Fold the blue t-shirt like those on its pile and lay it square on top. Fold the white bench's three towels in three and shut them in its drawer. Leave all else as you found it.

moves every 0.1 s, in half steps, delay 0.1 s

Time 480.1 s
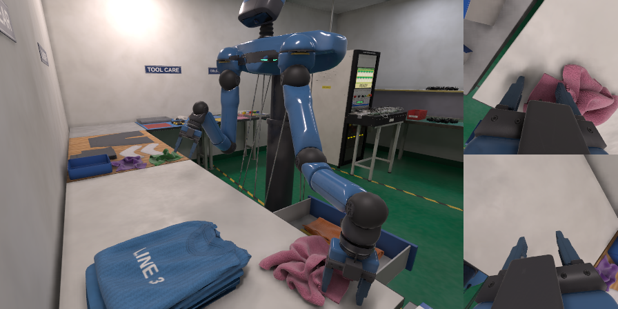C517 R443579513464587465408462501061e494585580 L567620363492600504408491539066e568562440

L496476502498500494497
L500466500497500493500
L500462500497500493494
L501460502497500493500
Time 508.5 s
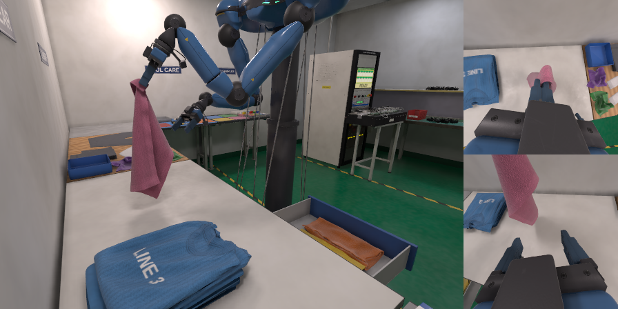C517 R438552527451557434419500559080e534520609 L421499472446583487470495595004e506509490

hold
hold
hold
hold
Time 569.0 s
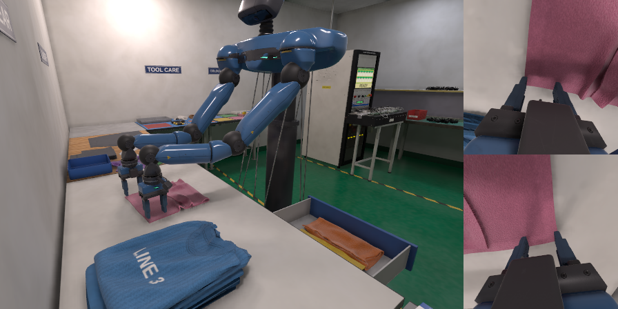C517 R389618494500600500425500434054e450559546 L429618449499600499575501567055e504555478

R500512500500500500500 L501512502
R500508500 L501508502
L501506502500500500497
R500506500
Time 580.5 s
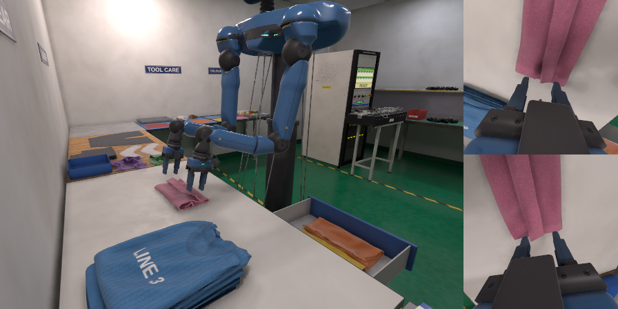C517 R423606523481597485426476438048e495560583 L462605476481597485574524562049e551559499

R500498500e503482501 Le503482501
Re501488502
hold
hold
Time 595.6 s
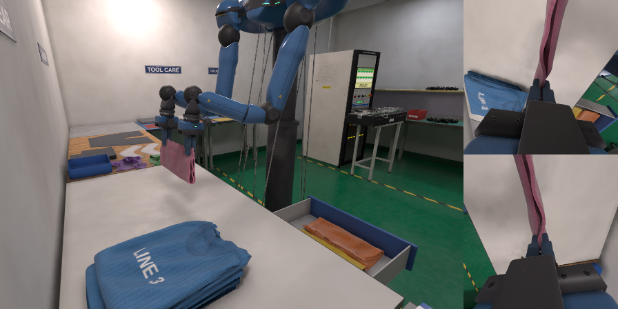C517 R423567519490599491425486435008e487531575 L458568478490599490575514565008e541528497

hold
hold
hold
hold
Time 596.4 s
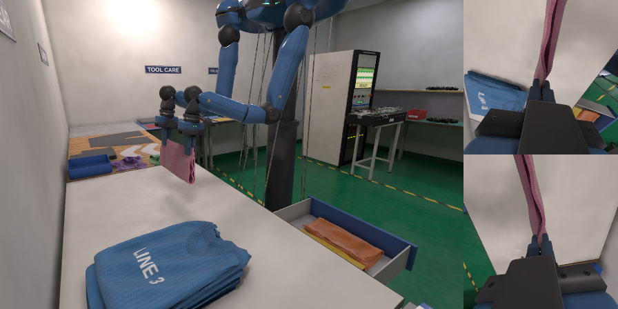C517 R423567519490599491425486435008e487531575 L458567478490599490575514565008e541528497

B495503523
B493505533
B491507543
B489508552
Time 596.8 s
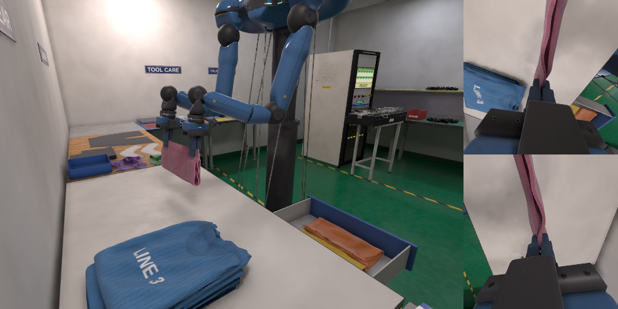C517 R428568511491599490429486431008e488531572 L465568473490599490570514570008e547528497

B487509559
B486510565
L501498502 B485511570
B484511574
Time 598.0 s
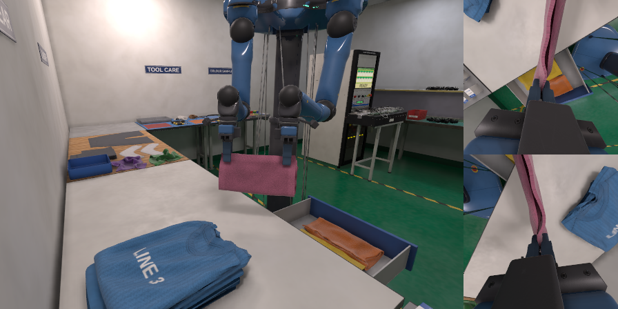C517 R500567457498599487484486402008e512531541 L553567448498599486516514598008e604528515

B492506539
B494505530
B496503520
B498501509
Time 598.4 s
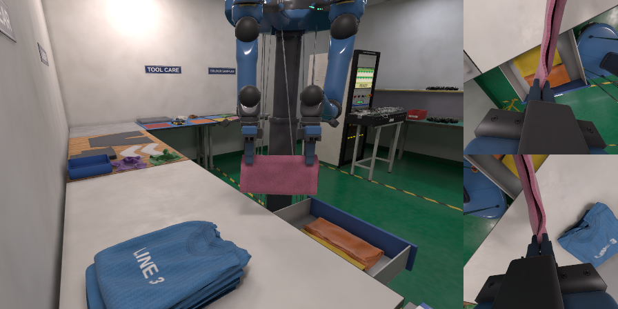C517 R518567452500599486496486401008e519531537 L571567450500599486503514599008e613528523

hold
hold
hold
hold
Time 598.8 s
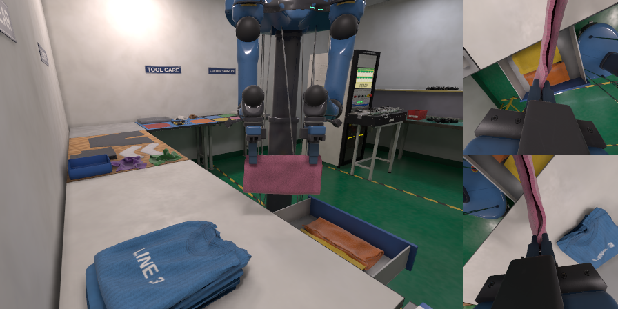C517 R520567451500599486498486401008e519531536 L573567450500599486502514599008e614528524

hold
hold
hold
hold
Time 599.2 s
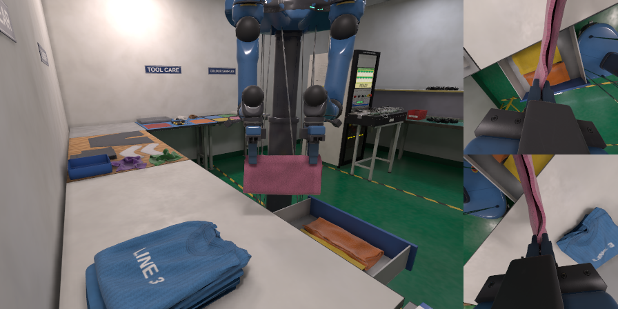C517 R520567451500599486498486401008e519531536 L573567450500599486502514599008e614528524

hold
hold
hold
hold
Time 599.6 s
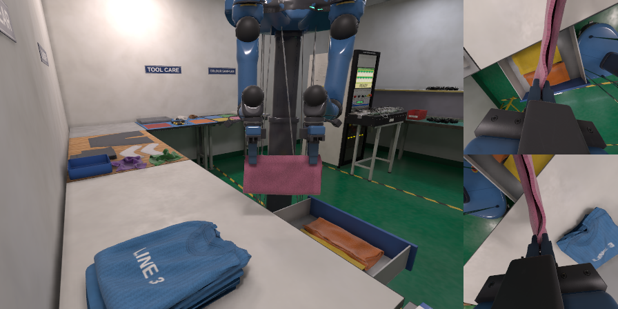C517 R520567451500599486498486401008e519531536 L573567450500599486502514599008e614528524

R507500501500506500500 L509500490500506500500
R514500503501512502500 L514500477500514500500
R520500502501516502500 L516500467502518499500
R523502503502520499500 L519500464502520499500
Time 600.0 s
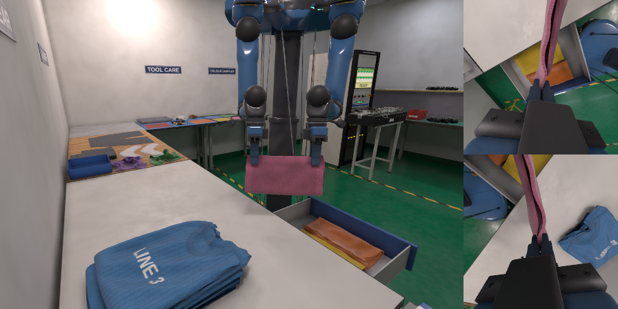C517 R522568452499599487492487401008e520531536 L575567447499599486509514599008e614528523

R526502504502524499500 L520502461501524502500
R529500503500526500500 L521502456500526500500
R535500505502528499500 L522502456502528499500
R536502504502528499500 L520500455502528499500
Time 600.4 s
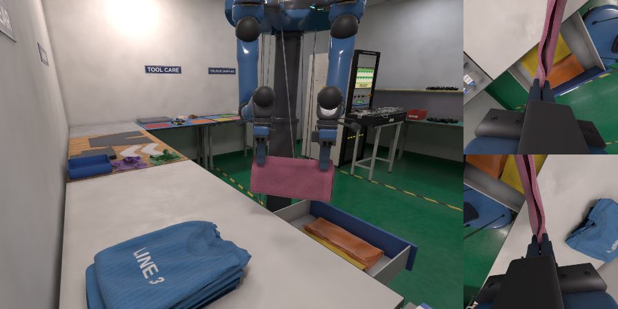C517 R528568452497599488473487405008e521531536 L579568437497599488527513595008e614526517

R538502503502530499500 L520500450500530500500
R542502502502532499500 L519502448500532500500
R544502501502532499500 L516502452501530497500
R544502501502530499500 L515500453501530497500
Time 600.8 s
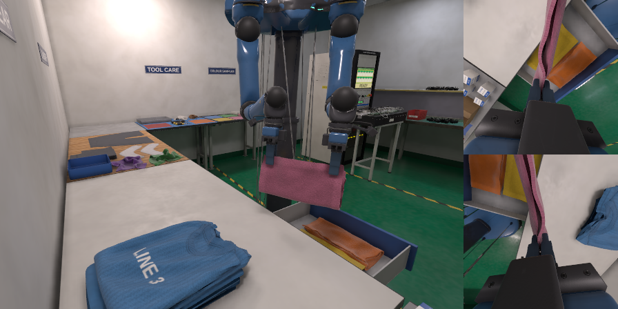C517 R537569453494599490451489413008e523530534 L583569426494599490548511587008e614523508

R544502501501530497500 L515500454500530500500
R546500500501530497500 L512500458500530500500
R546500500502528499500 L511500459499530498500
R543502499502528499500 L510500461501528497500
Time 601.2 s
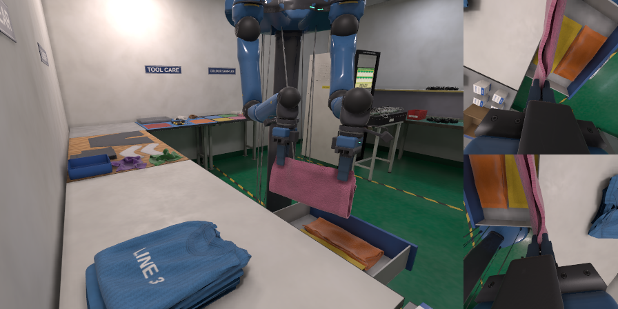C517 R547569452493599493433490426008e526529531 L586569416493599493567510574008e613518498

R540502496501526497500 L507500466501524497500
R538500497501522497500 L507500471499522498500
R533500497499520498500 L504500474500520500500
R525500498500516500500 L502500480500516500500
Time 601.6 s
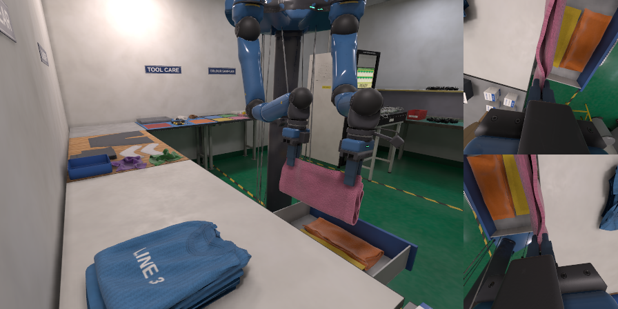C517 R556569451493600495421491440008e529528527 L588570409493600495579509560008e612512490

R515500500 L502498490500510500500
R504498500499502498500
R500498500499502498500 L500498500
L500500500497500499500
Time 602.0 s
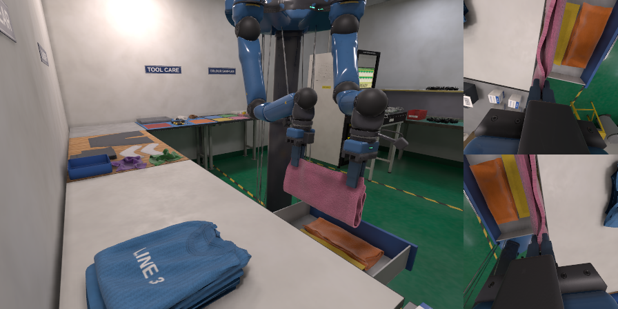C517 R559570451493600495417491444008e531527525 L588570407493600496583509555008e612509487

hold
L500500500500502500500
L500498500
hold
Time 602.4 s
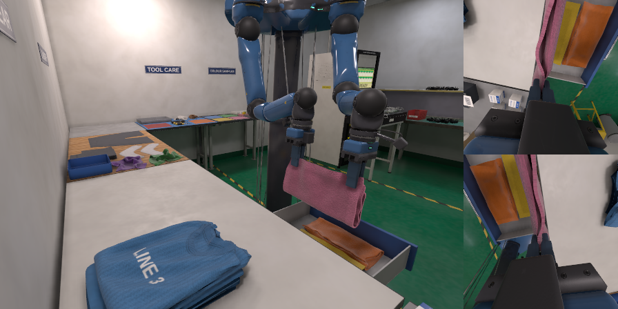C517 R559570451493600495417491445008e531527525 L588570407493600495583509555008e612509487

R499500503500502500500
hold
hold
hold
hold
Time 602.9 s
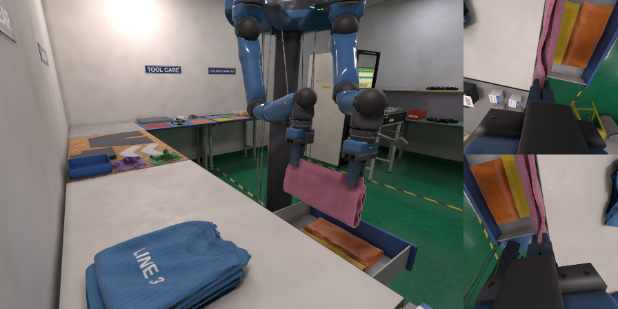C517 R559570451493600495417491445008e531527526 L588569407493600495583509555008e612509487

R500504500 L500504500
R500514500e501514497 L500514500e500516500
R500526500e501530497 L500526500e500530500
R500536500e500538500 L500536500e500540500
R500544500e500540500 L500544500e500540500
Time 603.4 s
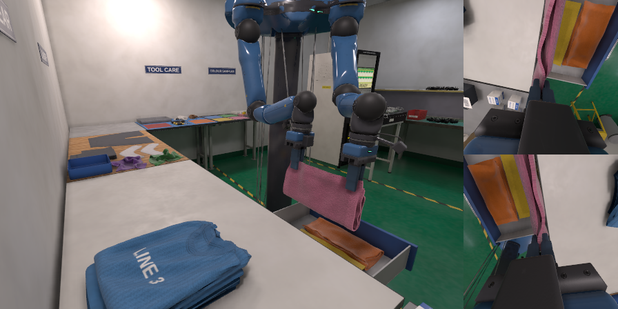C517 R559573451493600495417491445008e531531526 L588573407493600495583509555008e612513487

R500550500e499542503 L500552500e500540500
R500544500e500540500 L500546500e500540500
R501538502e500540500 L500538500e500540500
R501538502e500540500 L501536502e500540500
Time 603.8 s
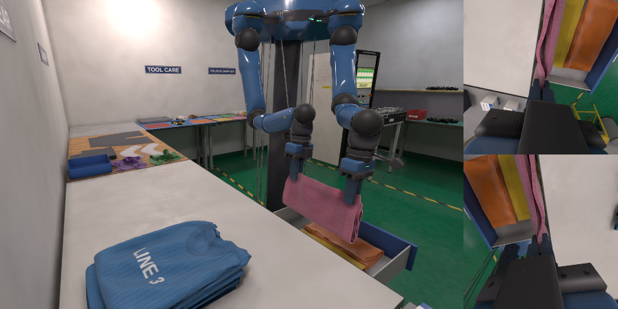C517 R559584451493600495417491445008e531540526 L588584407493600495583509555008e612522487

R500540500e500540500 L501538502e500540500
R498540501e500540500 L500540500e500540500
R498538501e500540500 L500540500e500540500
R500536500e500540500 L500536500e500540500
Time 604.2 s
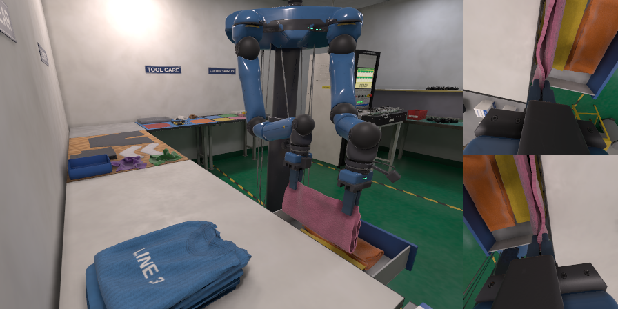C517 R559593451493600495417491445008e531549526 L588593407493600495583509555008e612531487

R500538500e501540497 L500538500e500540500
R501538502e500540500 L500538500e500540500
R501536502e500540500 L500538500e500540500
R500538500e500540500 L500538500e500540500
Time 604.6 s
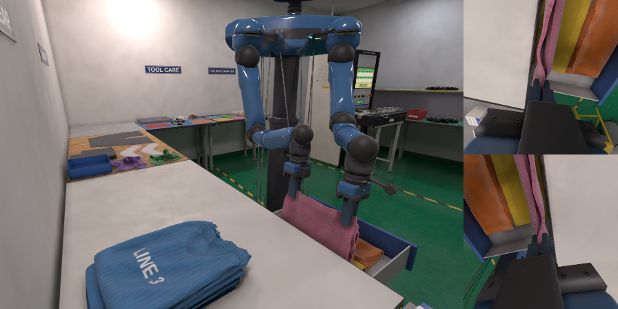C517 R559602451493600495417491445008e531558526 L588602407493600495583509555008e612540487

R500540500e500540500 L500540500e500540500
R500536500e499540498 L500534500e500540500
R500526500e501540497 L500526500e501542502
R500512500e501524497 L501514502e501526502
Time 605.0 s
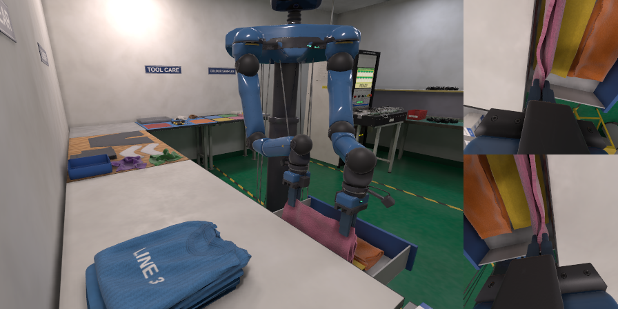C517 R559610451493600495417491445008e531567526 L588610407493600495583509555008e612549487

hold
hold
R499502503
hold
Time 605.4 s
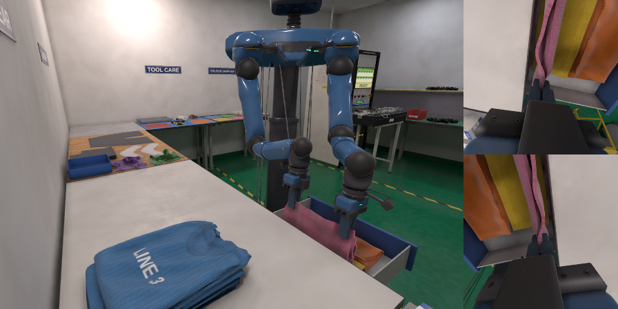C517 R559612451493600495417491445008e531570525 L588612407493600495583509555008e612552487

hold
hold
hold
R491510495501500502500 L491510495498500501500
R485520489499500503500 L485520489497500503500
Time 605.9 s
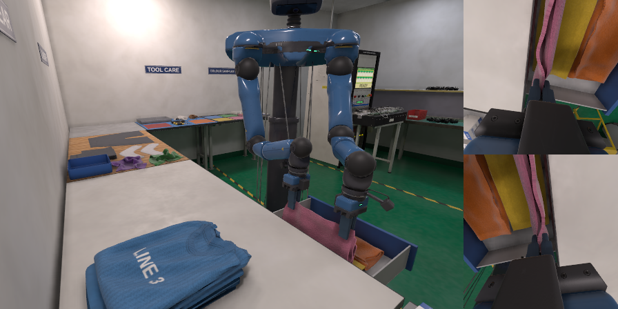C517 R559612451493600495417491445008e531570525 L588612407493600495583509555008e612552487

R487522490497500503500 L486522488
R491522493498500505500 L491522493497500503500
R495520498498500505500 L494520496497500503500
R498516501497500503500 L500516500497502503500
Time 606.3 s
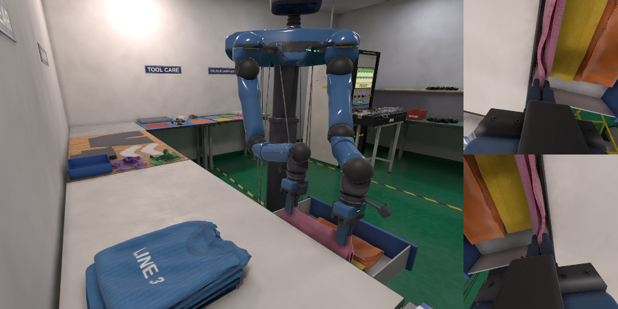C517 R556617449490599494417488445008e531570525 L585617405490599493583512555008e611550486

R501514502497502503500 L500514500495502504500
R501514502495502504500 L501514502496500506500
R506510504494500507500 L506510504496500506500
R512508508495500509500 L514508507495500509500
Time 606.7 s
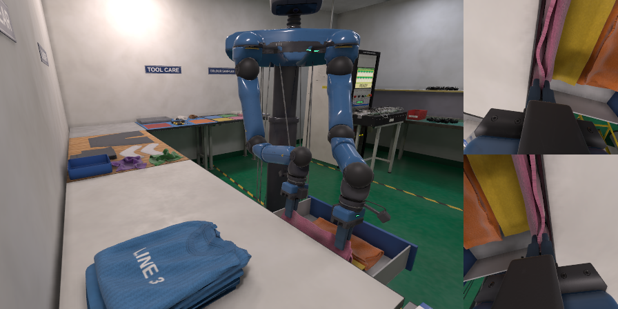C517 R556621449487599492418485445008e531570526 L585620405487599491582516555008e612551487

R519508514493500509500 L521508513493500509500
R522508517493500509500 L523508518491500510500
R525510518492500512500 L525510518492502512500
R525512518490500513500 L524514516492502512500
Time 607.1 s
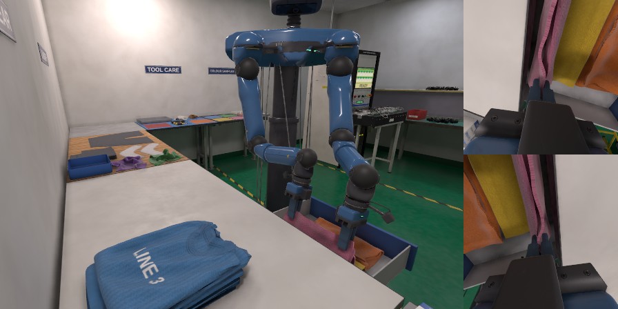C517 R560623452480597487419477446008e532570529 L589622407481597487581524554008e617557493

R525516518490500513500 L524518516490500513500
R525520518492500512500 L525520518490500513500
R524522516492500512500 L524520516490500513500
R521522515492500512500 L521522515492500512500
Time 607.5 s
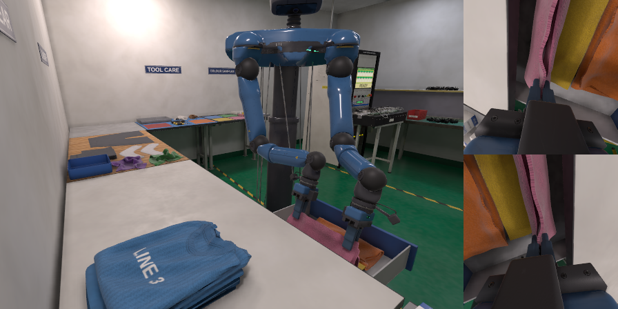C517 R565626455471594481422465448008e535571531 L595626411471594481578535552008e622563501

R520524516492500512500 L521526515492500512500
R519526514493500509500 L518526512492500512500
R515526511495500509500 L515526511493500509500
R513524510494500507500 L515524509494500507500
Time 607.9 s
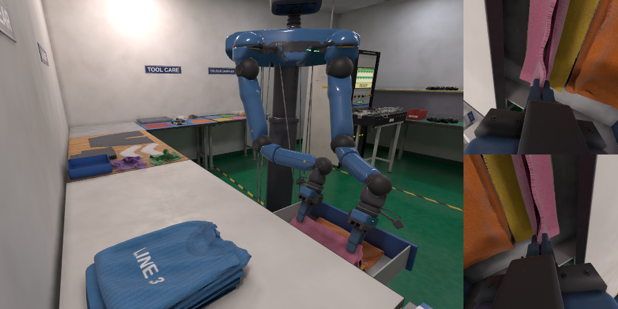C517 R570632459463590476425456450008e538570531 L600632414463589476575545549008e625566507

R512522508496500506500 L510524509496500506500
R509522507496500506500 L509524507496498506500
R507522506 L509522505
R506522504499500503500 L506520504499500503500
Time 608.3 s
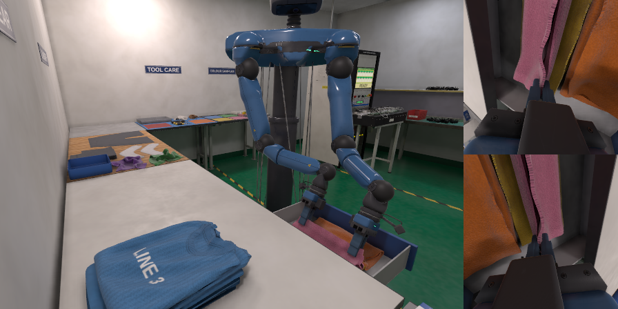C517 R573637460458587473428450452008e541569530 L602637416458587472572550548008e627567510

R506520504 L503520503
R503518503498500501500 L503518503498500501500
R501512502 L503510501
L500504500498500501500
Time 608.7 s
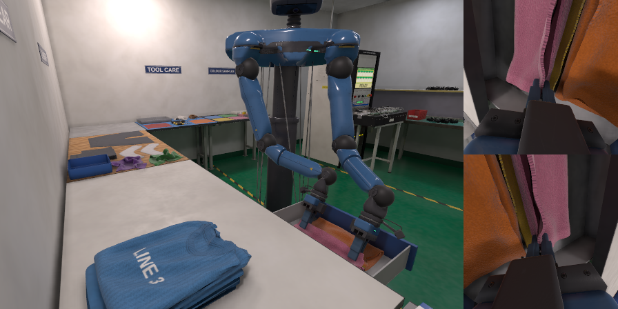C517 R574642461457586472428449452008e543568529 L603642417457586472571551548008e627567509

L500500500
hold
hold
R504500505499500503500 L503502503
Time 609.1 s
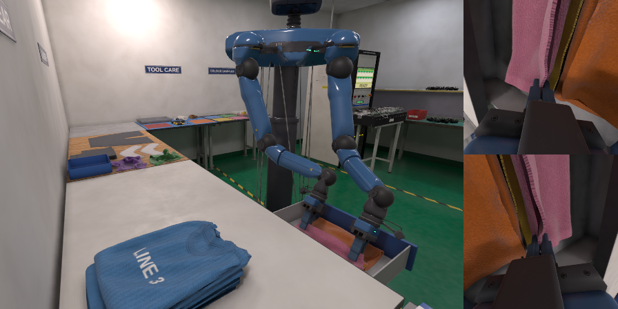C517 R574643461458586472428449452008e543568529 L603642417457586471571552547008e628567510

R509502507 L509502505499500503500
R509504507499500503500 L511504506
R509504507499500503500 L509504507
R509504505 L509506507498500501500
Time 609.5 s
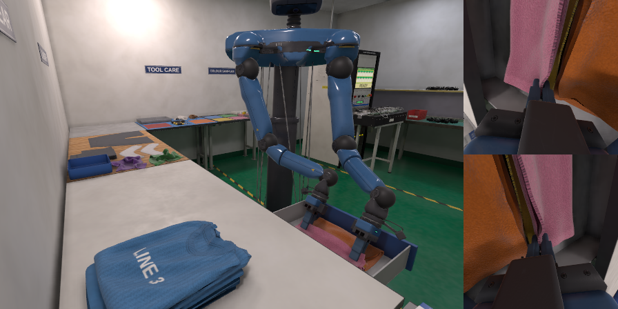C517 R576643462456585471429448453008e544568529 L605643418456585471571553547008e628567510

R507506506 L509506505
R504508505 L506508504
R503506503 L503506503
R501504502 L501504502
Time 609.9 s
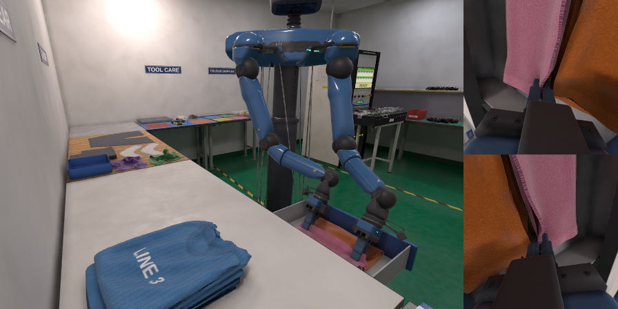C517 R577645463456585471429447453008e546567529 L607644419456585470571553547008e629568511

hold
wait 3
R500500500500500500506 L500500500500500500506
hold
hold
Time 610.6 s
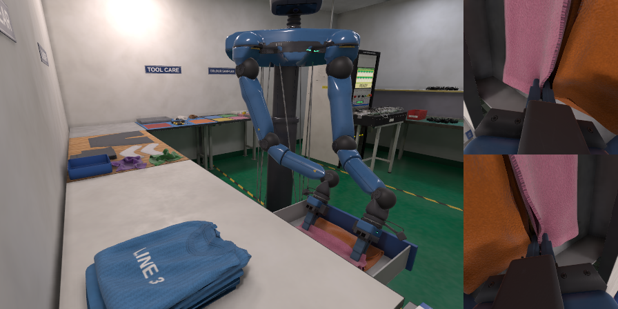C517 R577645463456585471429447453008e546567529 L607645419456585470571553547008e629568512

hold
R501500502502500495512 L502500499504500494512
R503500503509500485500 L503500501509500485500
R506500504515500479512 L504500505515500479512
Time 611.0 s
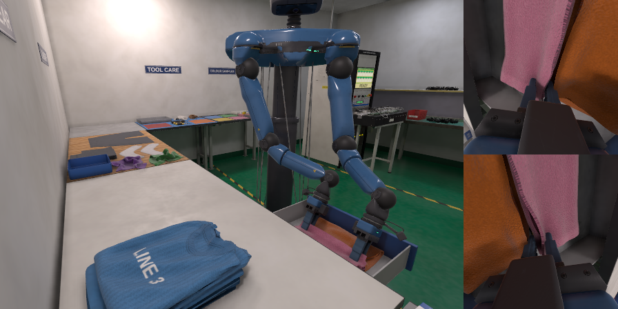C517 R578645464457586472429449452026e545568529 L607645419457586472571551548026e629568511

R509500505518500475500 L508502508518500475500
R512500508518500475508 L511500506518500475508
R513500510516500476500 L515498509516500476500
R515496509514500481500 L515496509513500479500
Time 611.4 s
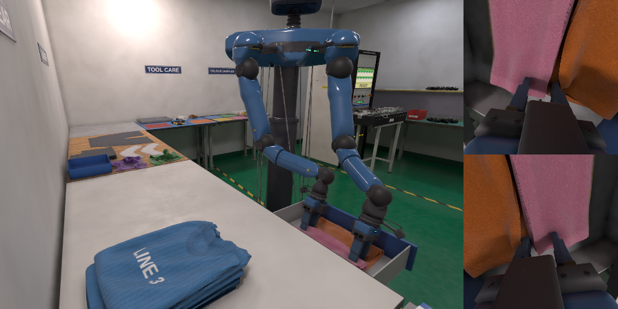C517 R579645465474595483421469447046e541569530 L609645420474595482579532553046e626566507

R515492509510500487500 L515492509511500485500
R515486511506500489500 L514488512509500490500
R513482510507500491500 L514480512505500491500
R512474508506500493500 L513472510505500491500
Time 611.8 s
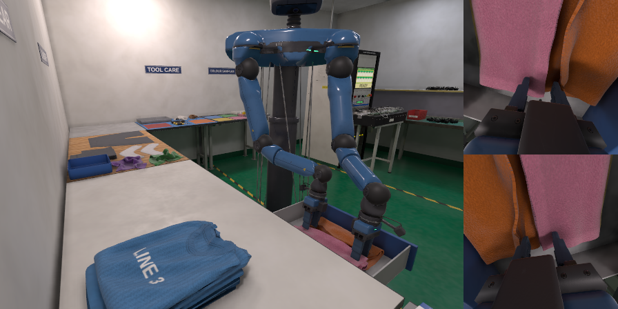C517 R583643467486599491418483445046e538570530 L612643422486599490582517555046e625565505

R512464508506500493500 L512466508506500493500
R509454507504500494500 L509456507506500493500
R506442504502500495500 L506442504
R503432503503500497500 L503430501501500497500
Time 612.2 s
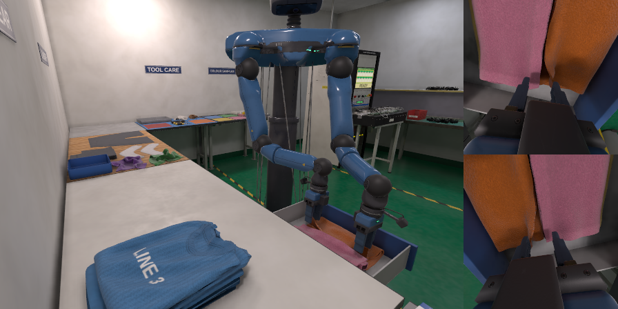C517 R585636469491599494417489445046e537570531 L615636424492599494583510555046e625566507

R501426502 L503426501
R501440502 L501442502502500499500
R500474500 L500472500
R500496500
